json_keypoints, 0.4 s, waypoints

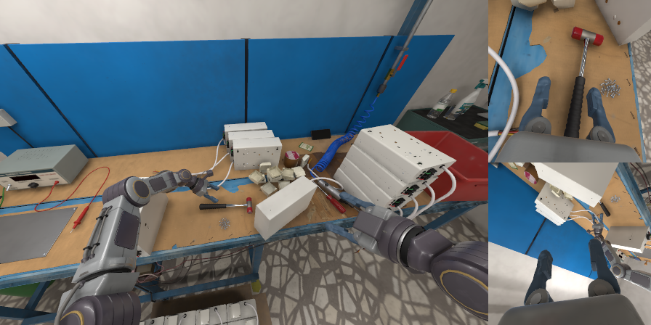R 485 71 413, 25 79 -56, -77 -19 -61, 56. L 412 515 75, 56 -44 -70, -61 -79 0, 56. Base. Head 50 43. Camera 213 64 726, 47 56 -68, 77 -64 0
{"right": {"points": [454.8, -23.6, 480.2, 513.9, 78.3, 436.0, 455.5, 63.7, 389.6]}, "left": {"points": [344.7, 567.0, 159.2, 389.0, 484.7, 74.9, 435.7, 544.7, 75.2]}, "base": [0.0, 0.0, 0.000], "head": [0.873, 0.751]}

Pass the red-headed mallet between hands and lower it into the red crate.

{"right": {"points": [455.0, -23.9, 480.2, 514.1, 78.1, 435.9, 455.7, 63.5, 389.5]}, "left": {"points": [342.6, 534.3, 157.0, 389.3, 449.5, 76.5, 436.0, 509.6, 76.3]}, "base": [0.0, -0.1, 0.000]}
